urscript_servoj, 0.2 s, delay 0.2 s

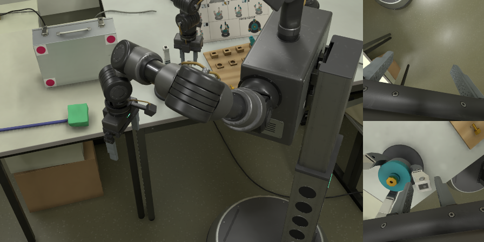R joints 97 35 -115 106 -69 0 61, 499 -268 182, 0 -1 -100, -99 -15 0, 42. L joints -3 135 12 122 -67 41 137, 359 455 483, 0 0 -100, 0 100 0, 110. Torso joints 772. Base. Camera -198 1213 1494, 31 -63 -71, -91 -42 -3
servoj([1.6943, 0.6142, -2.0132, 1.8487, -1.1974, -0.0078, 1.0566]) # right
rq_move(158) # right
servoj([-0.0573, 2.3609, 0.2164, 2.1295, -1.1704, 0.7102, 2.3937]) # left
rq_move(0) # left
set_torso([0.772])
set_base([0.000, 0.000, 0.0000])

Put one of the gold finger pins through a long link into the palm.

servoj([1.7941, 0.6765, -2.0158, 1.9858, -1.2336, 0.0416, 1.0400]) # right
rq_move(172) # right
servoj([-0.0547, 2.3659, 0.2187, 2.1267, -1.1723, 0.7172, 2.3924]) # left
set_torso([0.770])
set_base([0.000, 0.000, -0.0003])
